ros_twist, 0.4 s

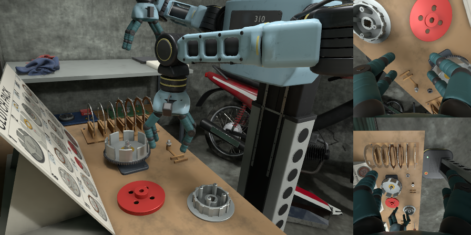R 348 -252 300, 0 1 -100, -100 0 0, 112, tips 19 -66 131, 19 66 131, -19 66 131, -19 -66 131. L 426 91 111, 1 -1 -100, 81 -59 2, 57, tips 19 37 131, 19 -37 131, -19 -36 131, -19 37 131. Base. Camera 689 562 391, -47 -80 -37, -87 49 6

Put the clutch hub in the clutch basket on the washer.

right_twist: {linear: {x: -0.001, y: 0.001, z: 0.001}, angular: {x: 0.00, y: 0.00, z: 0.00}}
right_gripper: {position: 0.112}
right_thumb: {thumb_x: 0.000, thumb_y: 0.000, thumb_z: 0.000}
right_index: {index_x: 0.000, index_y: 0.000, index_z: 0.000}
right_middle: {middle_x: 0.000, middle_y: 0.000, middle_z: 0.000}
right_ring: {ring_x: 0.000, ring_y: 0.000, ring_z: 0.000}
left_twist: {linear: {x: -0.081, y: 0.202, z: -0.033}, angular: {x: 0.01, y: 0.00, z: 0.82}}
left_gripper: {position: 0.057}
left_thumb: {thumb_x: 0.000, thumb_y: 0.000, thumb_z: 0.000}
left_index: {index_x: 0.000, index_y: 0.000, index_z: 0.000}
left_middle: {middle_x: 0.000, middle_y: 0.000, middle_z: 0.000}
left_ring: {ring_x: 0.000, ring_y: 0.000, ring_z: 0.000}
cmd_vel: {linear: {x: 0.000, y: 0.000}, angular: {z: 0.000}}
